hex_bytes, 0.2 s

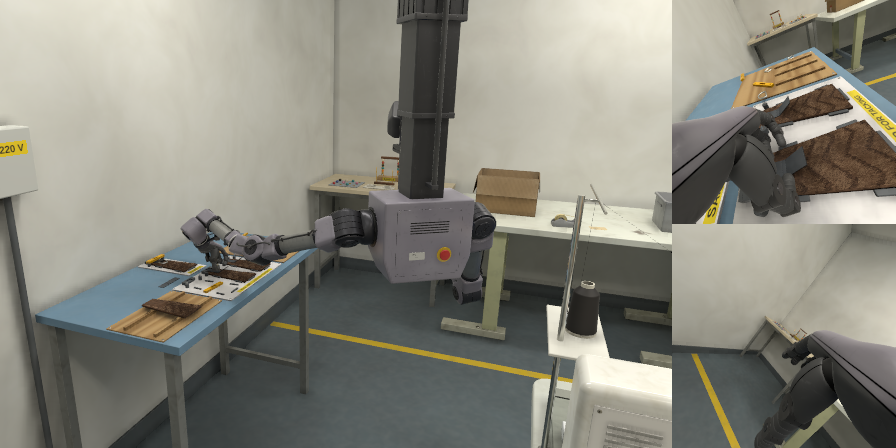R 433 642 2152, -11 88 46, -20 -47 86, 96, tips 15 -12 123, 26 105 124, 5 106 125, -16 106 122, -40 102 103. L -452 751 1928, 25 97 -7, -14 -3 -99, 23, tips 15 -20 108, 23 -72 109, 5 -44 74, -11 -40 66, -27 -38 59. Base. Camera 773, 0 28 96, 100 -1 0

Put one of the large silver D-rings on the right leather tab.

80080080080080080000080080080080080080080080080080080080080080080081F7C96F780A78A800C2380080080080080080080080080080080080080581180D800800800
